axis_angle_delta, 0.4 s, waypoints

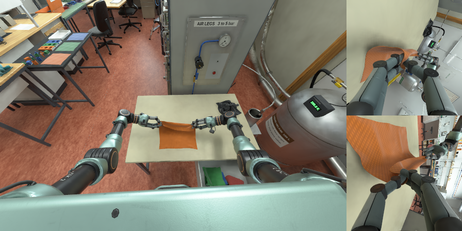R 527 -166 875, 8 88 -47, 13 46 88, 0, tips 0 -5 146, 12 0 145, -12 6 149. L 554 69 882, 4 -88 -47, 36 -43 83, 0, tips 0 4 145, 12 -1 147, -12 -2 147. Base. Head -3 55. Camera 127 -4 1588, 57 -3 -82, -5 -100 0

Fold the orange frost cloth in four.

right position: -0.1 -0.1 0.0; rotation: -0.44 -0.14 -0.89 0.2; thumb: 0.0 2.5 -1.5; index: 0.0 -1.5 -0.9; middle: 0.0 -2.4 -1.3
left position: -0.3 0.0 0.0; rotation: 0.25 -0.74 -0.62 0.3; thumb: 0.0 -2.3 -1.4; index: 0.0 1.9 -1.1; middle: 0.0 2.1 -1.1
base: 0.0 0.0 0.0
head: -0.1 0.0
